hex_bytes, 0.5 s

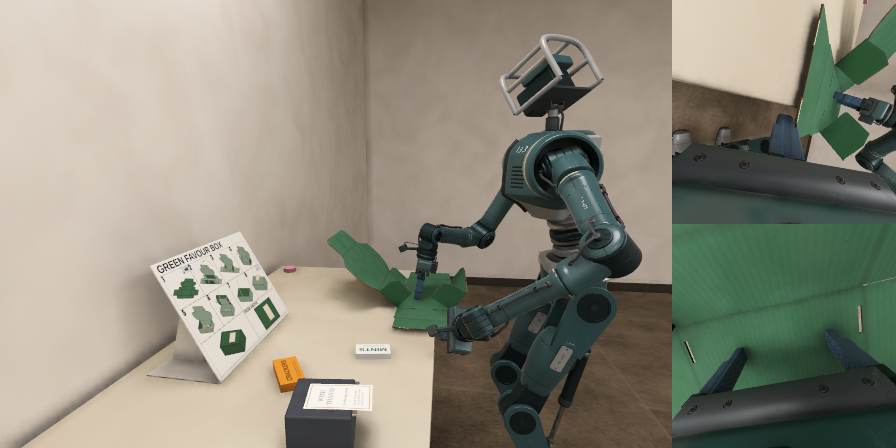R 271 469 1384, -20 98 5, 25 0 97, 109. L 279 495 1064, -16 54 83, 15 -81 56, 0. Base. Camera 1266, -1 16 99, 100 4 0

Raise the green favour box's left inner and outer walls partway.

800800800800800800000923C5173E8B2771847FFF7FF803803
